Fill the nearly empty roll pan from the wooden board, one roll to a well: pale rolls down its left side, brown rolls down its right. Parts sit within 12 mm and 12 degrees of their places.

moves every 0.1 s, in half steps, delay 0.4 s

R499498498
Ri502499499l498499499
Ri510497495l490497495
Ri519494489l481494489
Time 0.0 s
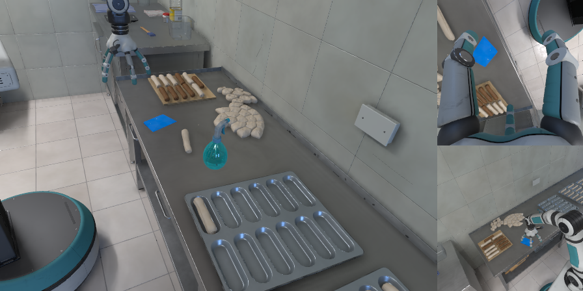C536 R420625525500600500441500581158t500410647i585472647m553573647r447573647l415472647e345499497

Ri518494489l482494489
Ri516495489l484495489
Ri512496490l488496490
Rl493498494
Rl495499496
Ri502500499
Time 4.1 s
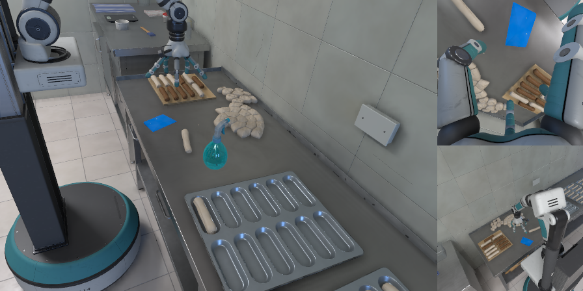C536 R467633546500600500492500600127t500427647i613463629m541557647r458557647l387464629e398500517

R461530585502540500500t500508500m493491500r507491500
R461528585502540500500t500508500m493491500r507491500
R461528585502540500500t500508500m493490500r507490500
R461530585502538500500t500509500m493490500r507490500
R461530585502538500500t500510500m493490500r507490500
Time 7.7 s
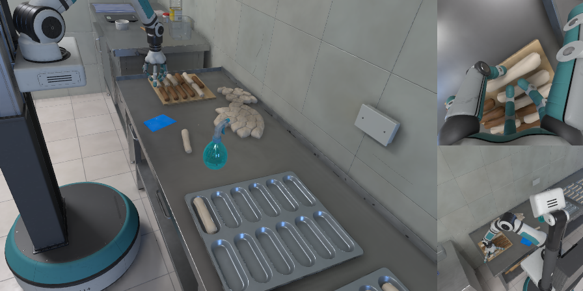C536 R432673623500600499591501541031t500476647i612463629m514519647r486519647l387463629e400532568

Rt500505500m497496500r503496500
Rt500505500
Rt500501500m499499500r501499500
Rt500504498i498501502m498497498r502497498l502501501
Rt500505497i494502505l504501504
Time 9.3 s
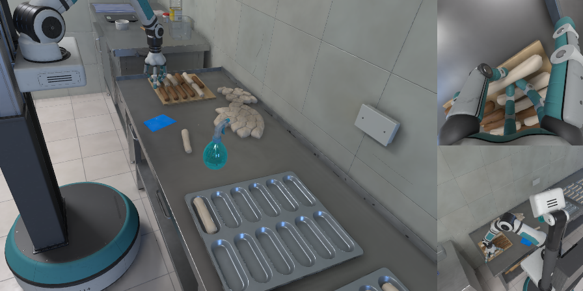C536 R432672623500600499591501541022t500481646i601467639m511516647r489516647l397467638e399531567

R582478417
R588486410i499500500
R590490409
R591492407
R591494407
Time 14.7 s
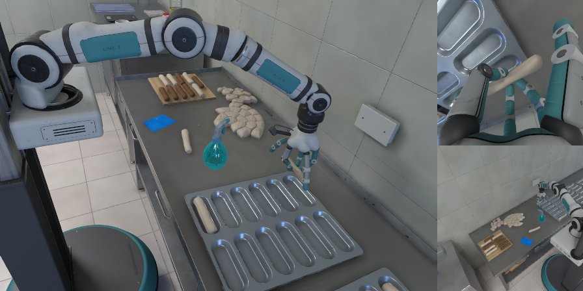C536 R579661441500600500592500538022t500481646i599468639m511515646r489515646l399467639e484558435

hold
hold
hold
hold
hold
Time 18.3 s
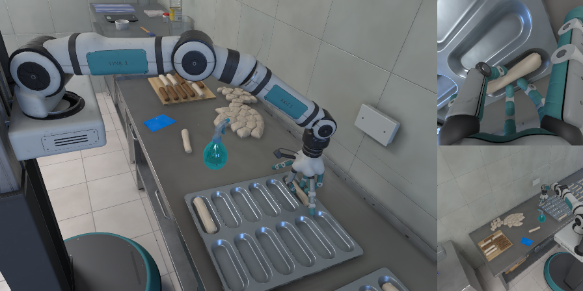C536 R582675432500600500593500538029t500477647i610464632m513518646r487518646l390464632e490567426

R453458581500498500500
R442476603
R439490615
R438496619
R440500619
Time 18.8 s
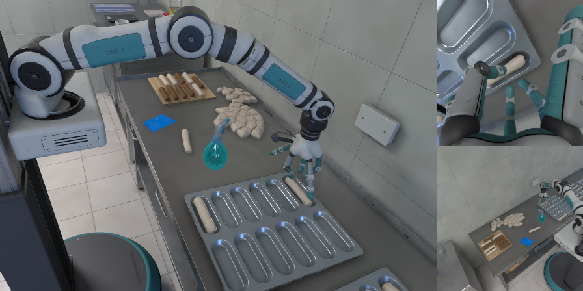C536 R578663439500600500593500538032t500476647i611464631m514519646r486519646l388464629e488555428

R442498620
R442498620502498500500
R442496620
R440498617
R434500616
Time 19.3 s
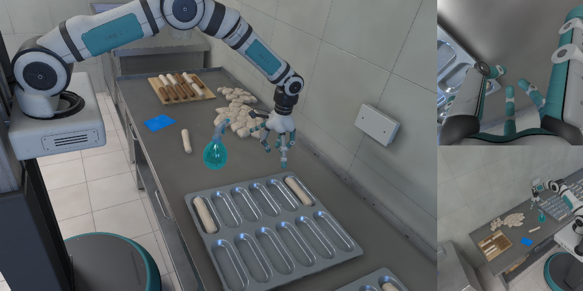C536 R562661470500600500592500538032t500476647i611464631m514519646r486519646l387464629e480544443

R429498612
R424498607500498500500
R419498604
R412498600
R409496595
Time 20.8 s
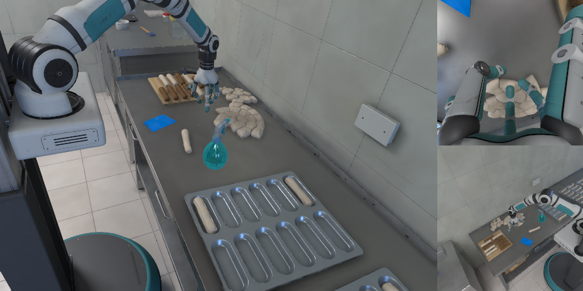C536 R496661553501600500591499540032t500476647i611464631m514519646r486519646l387464629e449539484

R397502576
R404504571500498500500
R417506562
R430510551
R450518535
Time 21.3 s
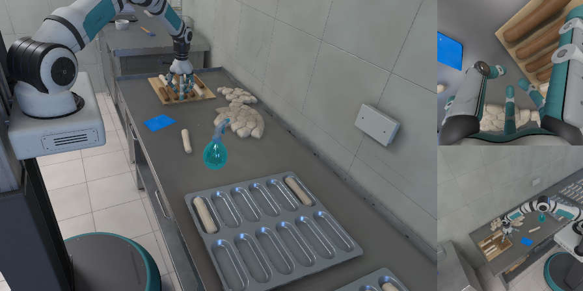C536 R465662577500600500591500541032t500476647i611464631m514519646r486519646l387464629e433545496

R473526516
R491522504
hold
R499500498
hold
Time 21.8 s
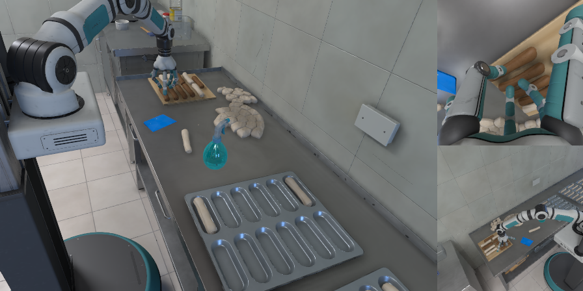C536 R449666589500600499591500542032t500476647i611464631m514519646r486519646l387464629e425553502

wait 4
R501496496
hold
hold
hold
R497514497
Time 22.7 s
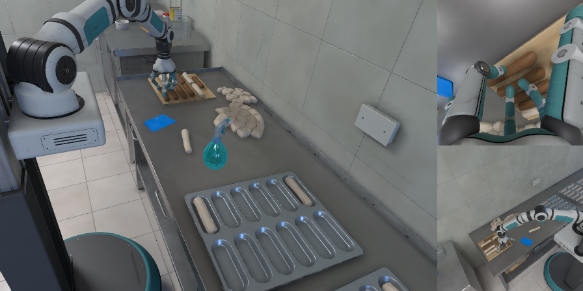C536 R449668589500600500591500542032t500476647i611464631m514519646r486519646l387464629e425556503

R496528499
R498530500500498500500
R500522498
R499510496
R499502496
hold
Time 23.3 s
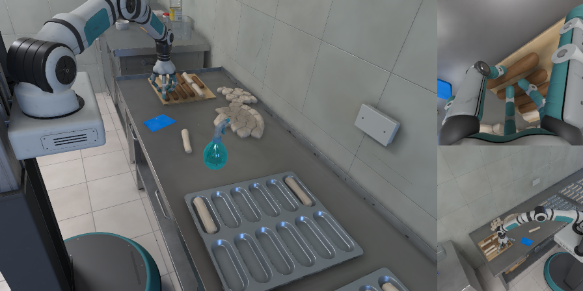C536 R448671589500600499591500542032t500476647i611464631m514519646r486519646l387464629e425558503

hold
Rt500502500m499499501r500500501
Rt500505500m497497500r502497500
Rt500505500m497496500
Rt500505500m497495500r503496500
Rt500500499m500499499r503496500
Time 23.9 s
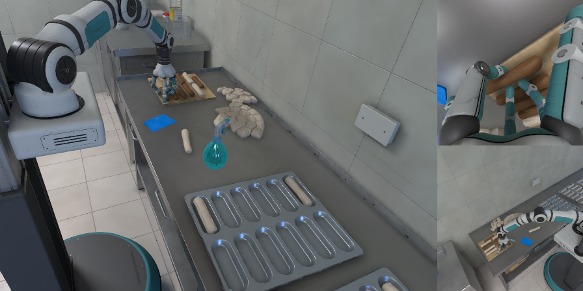C536 R448674589500600500590500543032t500476647i611464631m514519646r486519646l387464629e425560504

Rt500502499m499498499r501500500
Rt500505497i500500499m497496497r502498498l502500502
Rt500506498i498501502m497496498r501499498l504501503
Ri497501503r501498498l505501504
Ri497501502l506502505
Ri498501502
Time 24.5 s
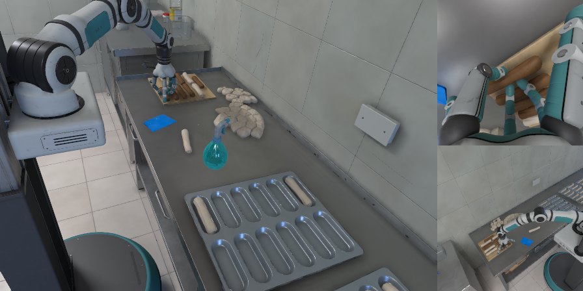C536 R449674589500600500590500543025t500479647i611464631m512517647r488516647l387464629e425560504

Rl504501503
Ri496501503l505502504
R499494498i498500501
R499478498
R503460495i499500501l504501503
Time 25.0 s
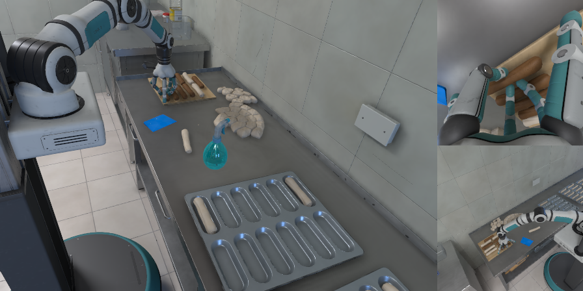C536 R448674589500600500590500543023t500481647i606466635m512517647r488516646l394465634e425560504

R521450482i497501502
R542450465
R565460444i500501500
R586472428500502500500i499501501
R598482419
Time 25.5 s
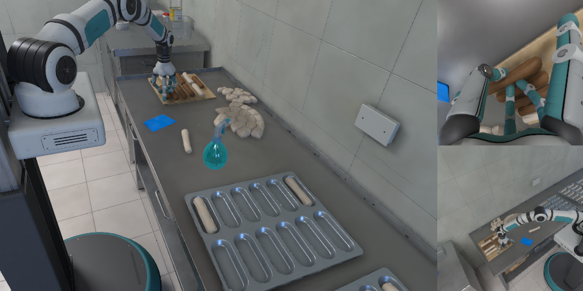C536 R449671589500600500590500543023t500481647i604466636m512517646r489516646l399467638e425557503

R601486416
R602490414
R601494416i500500499
R603496416
R603496414500502500500
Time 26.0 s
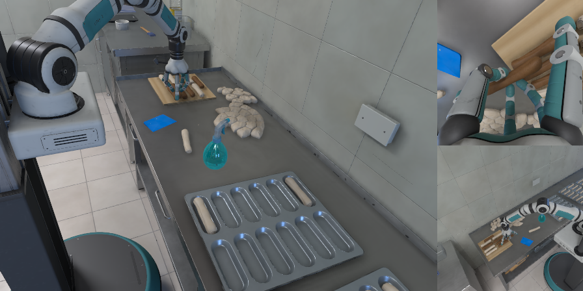C536 R467662574500600500591500542023t500481647i602467639m511517646r489516646l401468640e434544495

R603494414i499500501
R602496414
R600498413
R598498411
R595496406499502498500
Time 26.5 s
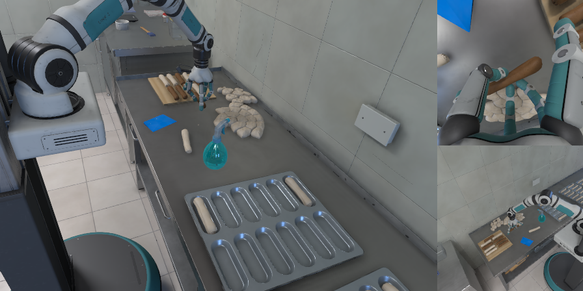C536 R498661550499600500591501541023t500481647i600468639m511517646r489516646l401468640e451538482

R592496403
R588496400
R583498397
R578498392
R573498388500502500500
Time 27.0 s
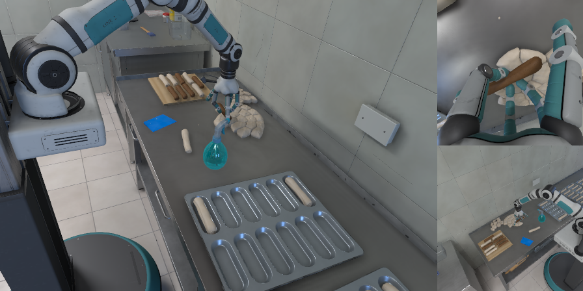C536 R524661526500600500591500541023t500481647i599468640m511517646r489516646l401468640e463538470

R567498385
R562498381m499496498r500498499
R558496380
R555496378
R551498377
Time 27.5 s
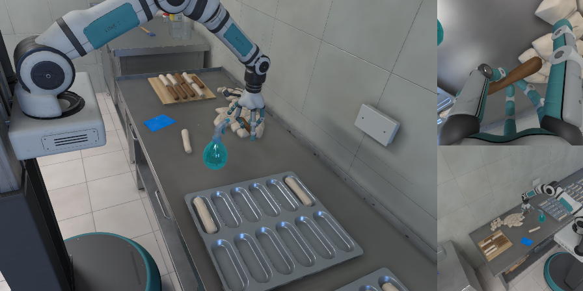C536 R546661498500600500592500540023t500481647i599468640m511517646r489516646l401468640e473540456

R548498374
R546498373
R543498375499502498500
R539498374
R537496373500502500500
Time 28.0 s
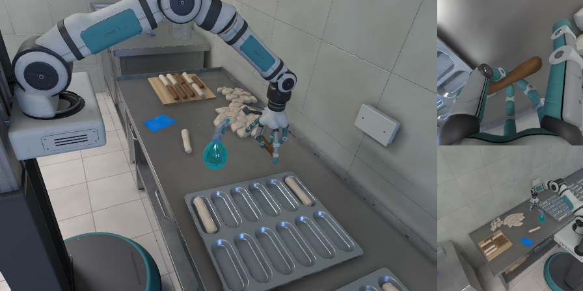C536 R561661466499600500592500540023t500481647i599468640m512516646r488516645l401468640e480541440

R534498370
R530500369
R530498371
R529500373
R528504379
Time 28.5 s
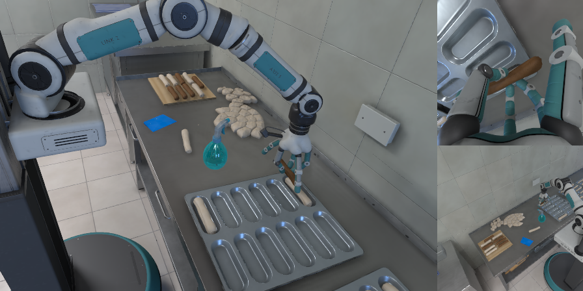C536 R572661432500600500592500539023t500481647i599468640m512516646r488516645l401468640e485547424

R523506388498502500500
R519510408
R516516428
R509524457
R502526482t500504498m498497499r500499500
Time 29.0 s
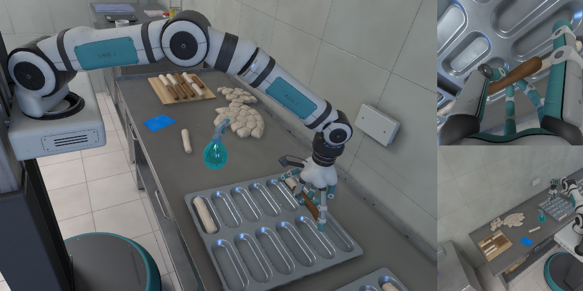C536 R580662398499600501592500539023t500481647i599468640m512516646r488516645l401468640e488559408

R499516498
hold
hold
hold
hold
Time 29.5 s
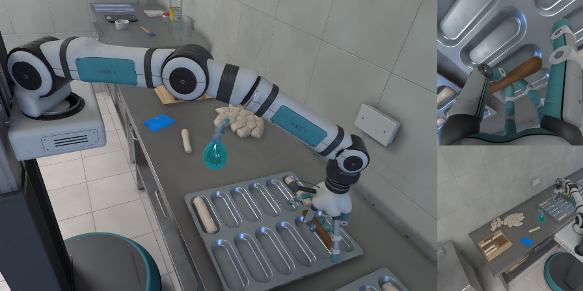C536 R583667385499600500593501538023t500481647i599468640m512516646r488516645l401468640e489570403

R497496503
hold
R497496503
hold
hold
hold
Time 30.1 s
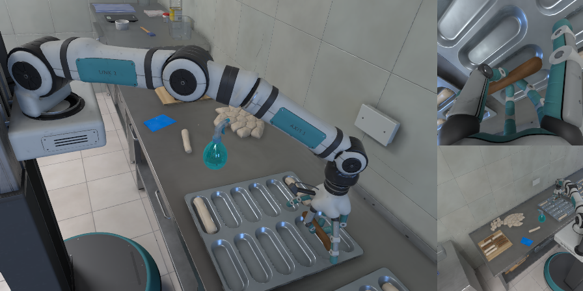C536 R583668385500600500593500538023t500481646i599468640m511517647r488516646l401468640e489570403

R496516501
R494536501
R496538501
R498524500500500498500
hold
hold
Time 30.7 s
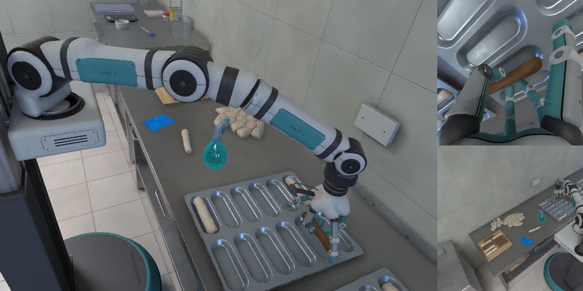C536 R583670385499600500593501538023t500481646i599468640m511517647r488516646l401468640e489571403

R498496501
R498498501
Rt500503499m499497499
Rt500501500m500499500r500499500
Rt500499500m500501500r500501500
Rr499501500
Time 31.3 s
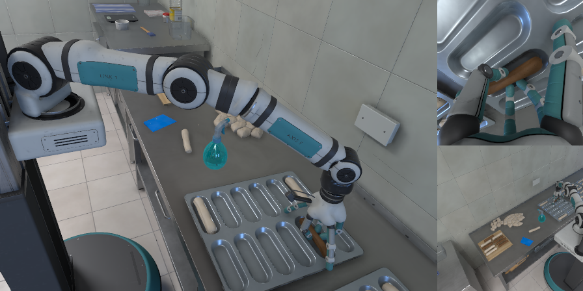C536 R583675385500600500593500538023t500481646i599468640m511517647r488516646l401468640e490575403

Rm501501500
Rt500497500i502499498r499501500l498499498
Ri508497494l492498494
hold
hold
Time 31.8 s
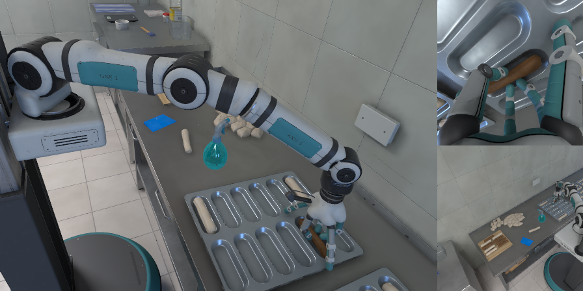C536 R583675385500600500593500538024t500480647i599468640m512517647r488517646l401468640e490575403

Rl497499498
hold
R498494501t500499500m502502500r499501501
R498480501
R497462505t500499500i502500499l499499499
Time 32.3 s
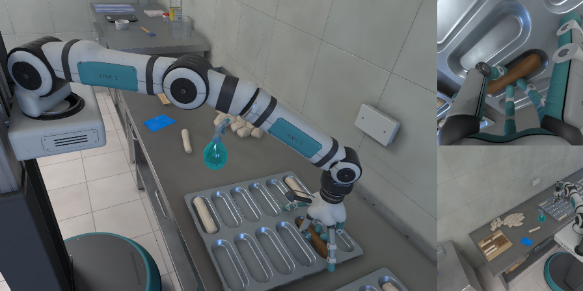C536 R583675385500600500593500538028t500478647i607465634m512518647r487517646l393465634e490575403

R489450526t500499500i504499497r500501500l497499497
R485448552i504499496r500501500l496499496
R478456581i503499497l496499497
R472468604i502499498l497499497
R468478620i504499496
R467484626i504499496
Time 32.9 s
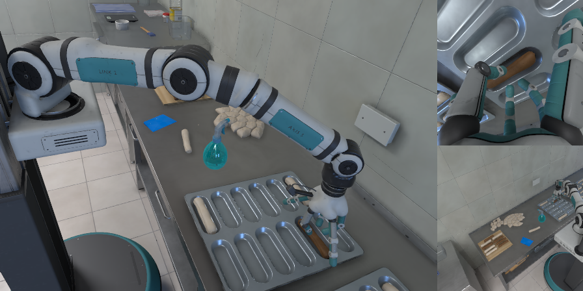C536 R583669387500600500593500538031t500477647i609465633m514520647r486518647l392465633e489568404

R467490626i503499497
R467494626l498499498
R467496626l498499498
R463496627i503499497
R459498624502498500500l496499496
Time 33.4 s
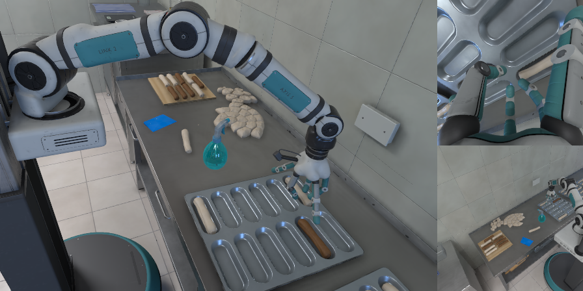C536 R576662415500600500593500538032t500476647i610464632m514520647r486519647l391465632e486549418

R457498623
R454498620
R452498620
R448498619
R446498619
